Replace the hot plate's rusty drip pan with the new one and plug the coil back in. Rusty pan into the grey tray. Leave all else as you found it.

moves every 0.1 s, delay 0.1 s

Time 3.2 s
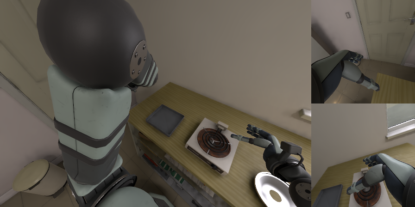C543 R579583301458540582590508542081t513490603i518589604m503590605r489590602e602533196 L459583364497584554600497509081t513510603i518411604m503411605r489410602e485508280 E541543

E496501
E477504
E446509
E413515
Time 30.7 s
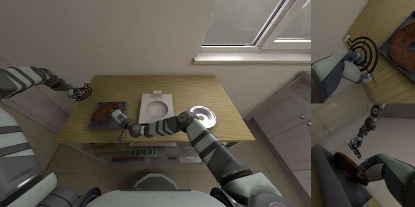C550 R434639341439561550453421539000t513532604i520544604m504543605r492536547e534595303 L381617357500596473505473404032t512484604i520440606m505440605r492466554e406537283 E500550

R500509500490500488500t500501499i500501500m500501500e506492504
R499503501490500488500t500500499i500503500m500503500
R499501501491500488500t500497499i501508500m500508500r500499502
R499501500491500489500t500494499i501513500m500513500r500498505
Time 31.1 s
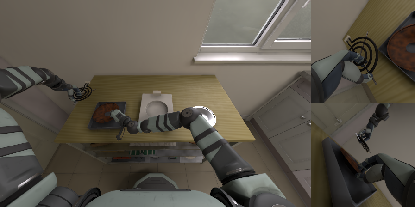C550 R434642341451578540440437550006t512528605i520546604m505547605r492536547e536591305 L381617357500596473505473404032t512484604i520440606m505440605r492466554e406537283 E500550

R502503497493500491500t500492499i500515500m500512500r500498505
R506504495495500493500t500492500i499508501m500506501r500499505
R509503494496500495500t500496500i499502501r500500504
R510503494497500497500t500500501i499498501
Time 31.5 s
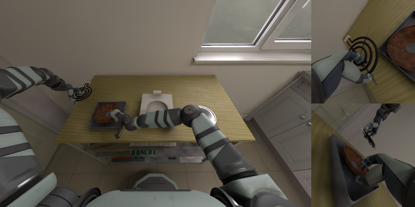C550 R436644340462587532433450555027t512520604i521560605m505559605r492534553e536587306 L381617357500596473505473404032t512484604i520440606m505440605r492466554e406537283 E500550

R509503494r500500502
R508501494499500499500
R508497493t500501500
R509493493500500499500
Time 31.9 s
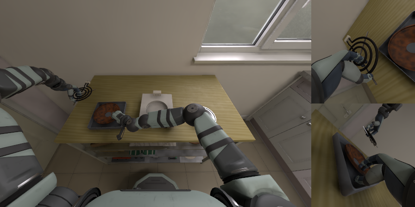C550 R439645338464588529432453557025t512520605i520558605m505558606r492534555e539587306 L381617357500596473505473404032t512484604i520440606m505440605r492466554e406537283 E500550

R509488494
R507484495
R505487497499500500500
R502492498
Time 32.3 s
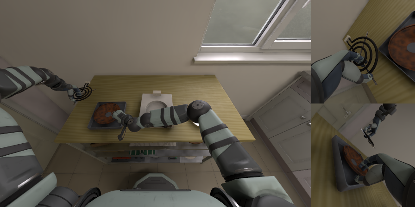C550 R442640336464589529432454557025t512521604i520558605m505558606r492534555e542583308 L381617357500596473505473404032t512484604i520440606m505440605r492466554e406537283 E500550

hold
hold
hold
R507497498501500501500e507502501
R514494497502501502500e515500502
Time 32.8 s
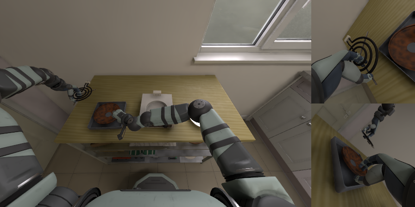C550 R442639336464589529432454557025t512521604i520558605m505558606r492534555e543582308 L381617357500596473505473404032t512484604i520440606m505440605r492466554e406537283 E500550

R525489496504502504500e523497502
R536485495505502505500e533492502
R545482494506503506500e541491500
R549481494507504507500e542491497
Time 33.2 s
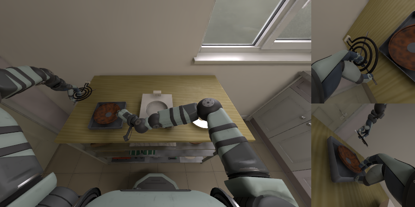C550 R452635334461585534435448556025t512521604i520558605m505558606r492534555e554580309 L381617357500596473505473404032t512484604i520440606m505440605r492466554e406537283 E500550

R551482493507504507500e542494494
R553485493507503507500e543500491
R553489493507503506500e542508489
R554492494507504506500e542514484
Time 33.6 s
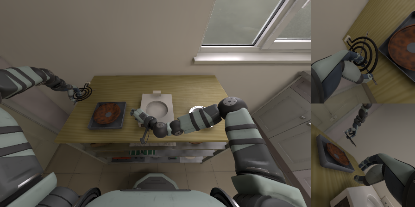C550 R473627332454577545444436553025t512521604i520558605m505558606r492534555e573578306 L380617357500596472505473404032t512484604i520440606m505440605r492466554e406537283 E500550

R554496493506504506500e543515479
R555498493505503505500e545515474
R555500493505503504500
R555502492505503504500
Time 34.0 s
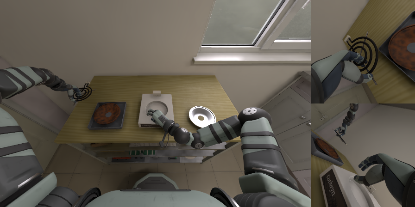C550 R497624329451569554453427550025t512521604i520558605m505558606r492534555e593584297 L380617357500596473505473404032t512484604i520440606m505440605r492466554e405537283 E500550

R554501492504503503500
R555500493503504502500
R555500493502504501500
R555501493501503501500
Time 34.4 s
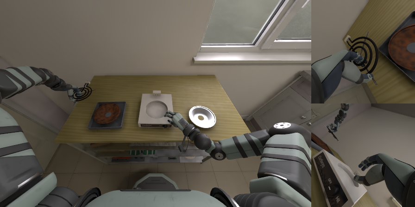C550 R520624326451563560459422548025t512521604i520558605m505558606r492534555e611583280 L380617357500596473505473404032t512484604i520440606m505440605r492466554e405537283 E500550

R554500493501503501500e530491442
R555500493500503500500
R553501493499503499500
R551502494499504499500
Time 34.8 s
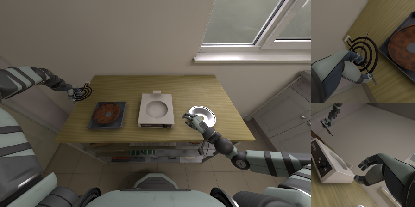C550 R544624324453561563462421548025t512521604i520558605m505558606r492534555e624578254 L380617357500596473505473404032t512484604i520440606m505440605r492466554e405537283 E500550

R547504494499504500500e502514438
R545506494498503499500e497510452
R542509495498502498500
R539511495498503499500
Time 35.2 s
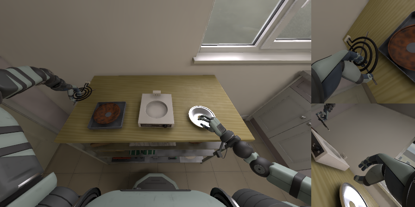C550 R565626322457563564464422552025t512521604i520558605m505558606r492534555e626583227 L380617357500596473505473404032t512484604i520440606m505440605r492466554e405537284 E500550

R537511496497503499500
R535511495497502498500
R534511495498502498500
R533511496498502499500
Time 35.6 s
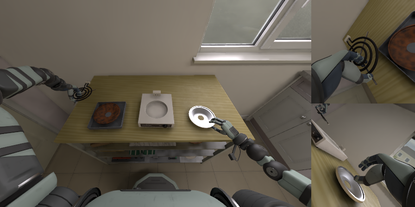C550 R581632320460567563464425556025t512521604i520558605m505558606r492534555e624584218 L380617357500596473505473404032t512484604i520440606m505440605r492466554e405537284 E500550

R526508497498502499500
R519506497498502499500
R511503497
R504501498
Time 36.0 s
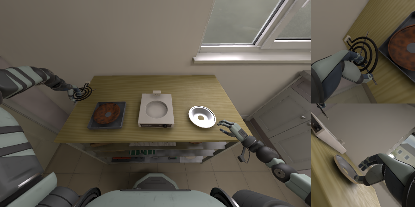C550 R593636318463569562465428560025t512521604i520558605m505558606r492534555e624584217 L380617357500596473505473404032t512484604i520440606m505440605r492466554e405537284 E500550

hold
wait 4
R499499499
hold
hold
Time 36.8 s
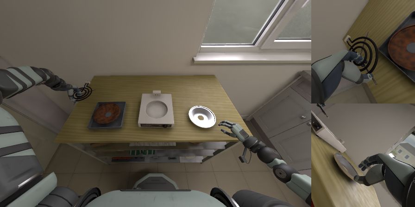C550 R594636318463569562465428560025t512521604i520558605m505558606r492534555e624584217 L380617357500596473505473404032t512484604i520440606m505440605r492466554e405537284 E500550

hold
R498502500
R497506502
R495510504500500499500
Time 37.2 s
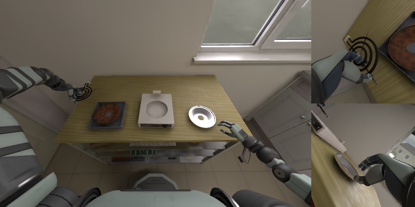C550 R594637319463569562465428560025t512521604i520558605m505558606r492534555e624584217 L380617357500596473505473404032t512484604i520440606m505440605r492466554e405537284 E500550

R492514506
R491516507
R492515507e503502527
R494512507500500499500e501504521
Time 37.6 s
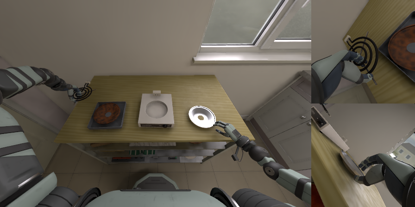C550 R590644322464569562465428560025t512521604i520558605m505558606r492534555e626585225 L380617357500596473505473404032t512484604i520440606m505440605r492466554e405537284 E500550

R496508508t500502500i500498500m500497500e499510509
R496504507t500505500i500494500m500494500e498511505
R495503506500501500500e499508503 L500499499500500500500
R496501506t500502501i500494500m500494500e499507500
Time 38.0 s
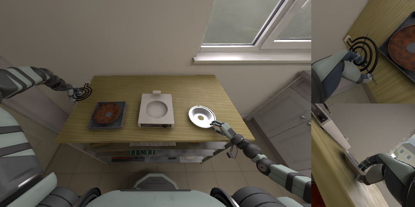C550 R587647326464569562465428560016t513526604i520554606m505554606r492534555e626588231 L380617357500596473505473404032t512484604i520440606m505440605r492466554e405537284 E500550

R497500505t500502501i500494500m500494500
Rt500503500i500499499m500496499 L500498499
R499500499t500505500i500501500m500500499
Rt500502500i500500499m500499499
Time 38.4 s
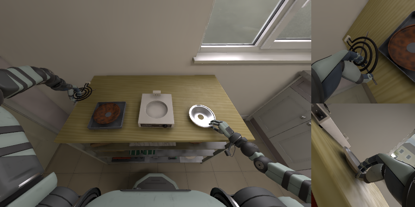C550 R586647328464569562465428560009t513528605i520550605m505550606r492534555e625590231 L380617357500596472505472404032t512484604i520440606m505440605r492466554e405537284 E500550

R500498498t501514495i499491498m500491497r500500499
Rt501506498i499493499m500493498r500500498
R500498499i499495499
R500498499t500507498
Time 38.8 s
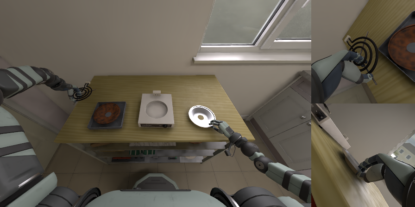C550 R586647328464569562465428560005t513531604i520548605m505549606r492534554e625590231 L380617357500596472505472404032t512484604i520440606m505440605r492466554e405537284 E500550

R500496499t500509497m500495498r500501499
R500493499t501511496i499495499m500494498
R499490500t501512495m499493497r500500499
R498488501t501513495i499494498m499492497r500500499e502489506
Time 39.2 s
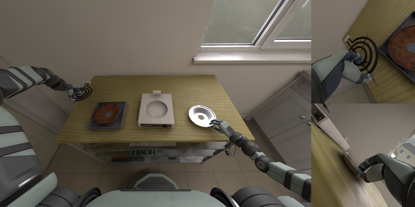C550 R586645328464569562465428560004t513531604i520547605m506549606r492535553e626588232 L380616357500596472505472404032t512484604i520440606m505440605r492466554e405537284 E500550

R496487501500499500500e502490504
R497490500t501513495i499492497m500493497r500500499e501494501
R499493499t501514495
R500496499t501515494i499492497m500493496
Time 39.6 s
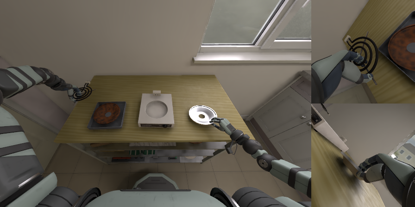C550 R586641329464570562465428560001t513533603i520546605m505546605r492534552e626584233 L380616357500596472505472404032t512484604i520440606m505440605r492466554e405537284 E500550

hold
Rt501517493i498491496m499492496r500500499
hold
R500498499t501519492i497491496m499491496
